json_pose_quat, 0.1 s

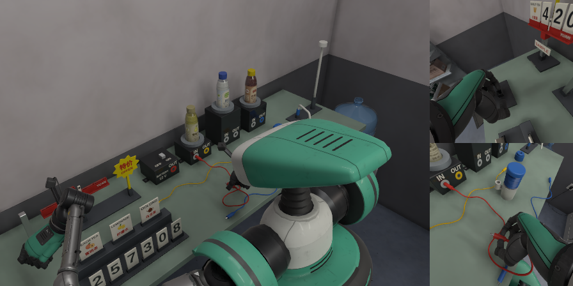R 450 -205 58, 29 31 -90, 20 -94 -26, 2, tips 18 34 106, 19 56 108, 7 45 63, -10 43 56, -22 42 51. L 518 444 182, 29 1 -96, 1 -100 0, 14, tips 18 -26 106, 17 -68 108, 6 -43 74, -10 -40 66, -21 -39 60. Base. Camera -269 542 1012, 60 -55 -58, -68 -73 -1
{"right": {"position": [0.450, -0.205, 0.058], "rotation": [0.147, -0.973, -0.078, -0.161], "gripper": 0.002, "thumb": [0.018, 0.034, 0.106], "index": [0.019, 0.056, 0.108], "middle": [0.007, 0.045, 0.063], "ring": [-0.010, 0.043, 0.056], "little": [-0.022, 0.042, 0.051]}, "left": {"position": [0.518, 0.444, 0.182], "rotation": [0.002, -0.989, -0.006, -0.146], "gripper": 0.014, "thumb": [0.018, -0.026, 0.106], "index": [0.017, -0.068, 0.108], "middle": [0.006, -0.043, 0.074], "ring": [-0.010, -0.040, 0.066], "little": [-0.021, -0.039, 0.060]}, "base": [0.000, 0.000, 0.000]}

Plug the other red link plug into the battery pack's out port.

{"right": {"position": [0.481, -0.162, 0.058], "rotation": [0.172, -0.970, -0.048, -0.165], "gripper": 0.000, "thumb": [0.018, 0.040, 0.103], "index": [0.020, 0.049, 0.104]}, "left": {"gripper": 0.015, "thumb": [0.018, -0.027, 0.106], "index": [0.017, -0.068, 0.107], "little": [-0.022, -0.039, 0.059]}}
